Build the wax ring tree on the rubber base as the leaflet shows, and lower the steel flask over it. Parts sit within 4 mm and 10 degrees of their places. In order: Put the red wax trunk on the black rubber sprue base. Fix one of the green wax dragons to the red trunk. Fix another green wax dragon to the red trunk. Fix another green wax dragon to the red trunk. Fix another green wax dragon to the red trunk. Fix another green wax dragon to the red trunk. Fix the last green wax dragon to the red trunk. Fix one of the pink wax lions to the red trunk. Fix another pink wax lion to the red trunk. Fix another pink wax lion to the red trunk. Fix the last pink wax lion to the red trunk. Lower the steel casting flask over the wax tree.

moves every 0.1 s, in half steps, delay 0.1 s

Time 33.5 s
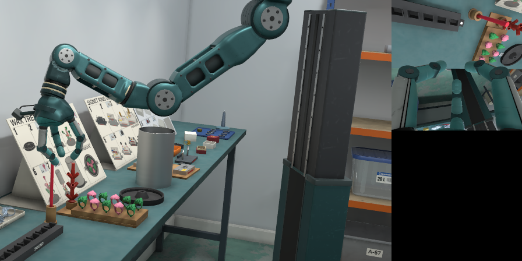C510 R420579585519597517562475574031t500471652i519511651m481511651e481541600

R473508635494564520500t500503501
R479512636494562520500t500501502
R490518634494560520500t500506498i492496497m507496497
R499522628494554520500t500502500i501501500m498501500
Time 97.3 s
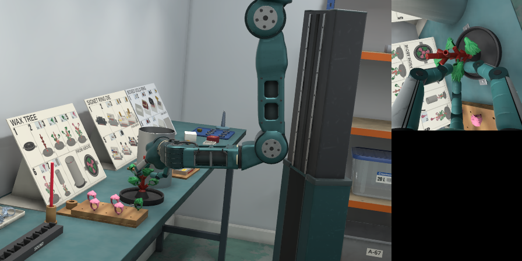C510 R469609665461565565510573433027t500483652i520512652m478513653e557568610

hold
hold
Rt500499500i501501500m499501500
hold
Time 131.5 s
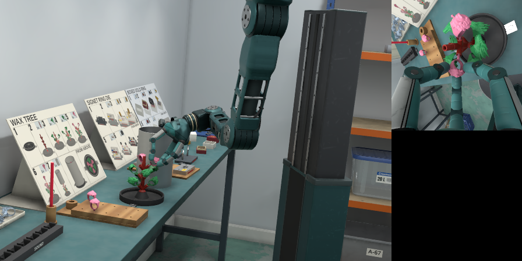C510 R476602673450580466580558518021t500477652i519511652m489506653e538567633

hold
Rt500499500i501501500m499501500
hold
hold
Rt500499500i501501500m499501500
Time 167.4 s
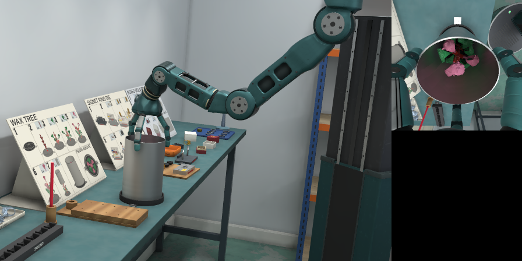C510 R464588677500600499574500432129t500430656i564537655m436537655e538546644

Rt500490498i511507496m489506496
R507512497t500481493i506503497m494504497
R504510498t500473487i501501499m499501499
Rt500487493i498499500
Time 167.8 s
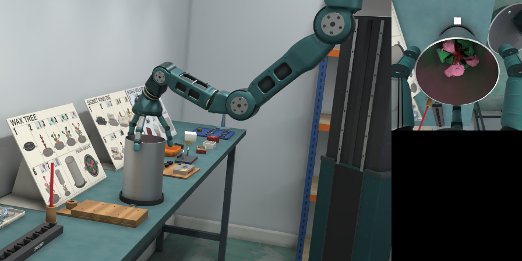C510 R465589676500600499574499432148t500420654i573542652m427542652e538546644

Rt500503501
Rt500512505
Rt500510505
hold
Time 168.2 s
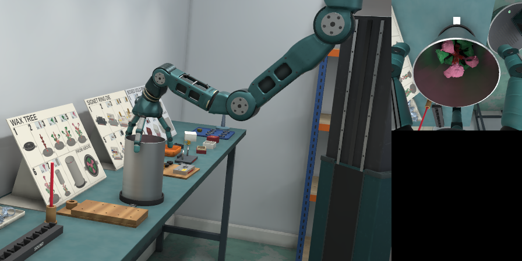C510 R465589676500600499573499432148t500412650i571541652m428541653e538546644

hold
Rt500501500
R497500501
hold
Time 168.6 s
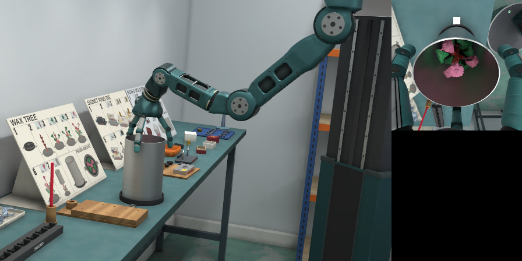C510 R465589676500600499574499432148t500417653i571541652m429541653e538546644

hold
R500500500
hold
R500492500
R500476500
R500454500
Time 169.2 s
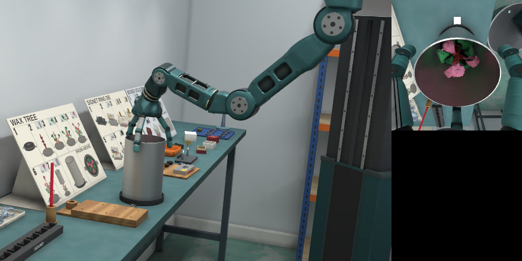C510 R464588676500600499574499432148t500417653i571541652m429541653e538545644

R500430500
R500416500
R500414500
R500424500
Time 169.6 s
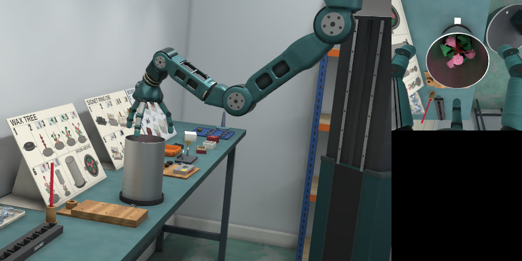C510 R464572677500600499573500432148t500417653i571541652m429541653e534541646

R500444500
R500468500
R500486500
R501496498
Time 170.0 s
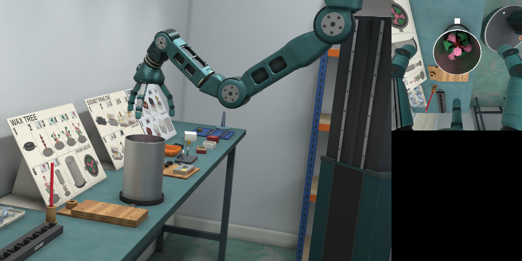C510 R464562677500600499574500432148t500417653i571541652m429541653e531538647

hold
hold
hold
hold
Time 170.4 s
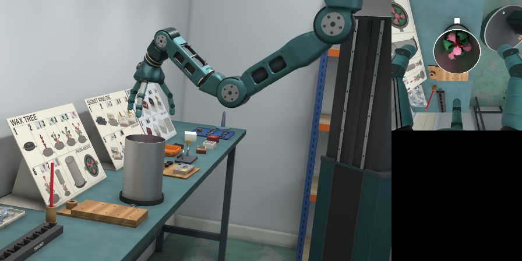C510 R464562676500600499574499432148t500417653i571541652m429541653e531538647

hold
hold
R500500500
hold
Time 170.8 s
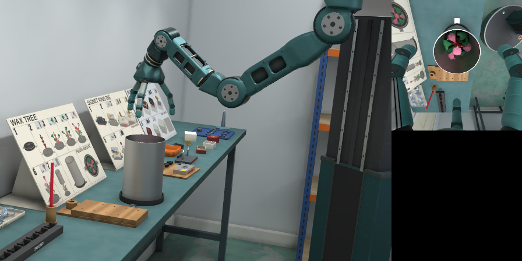C510 R464562676500600499574499432148t500417653i571541652m429541653e531538647

done
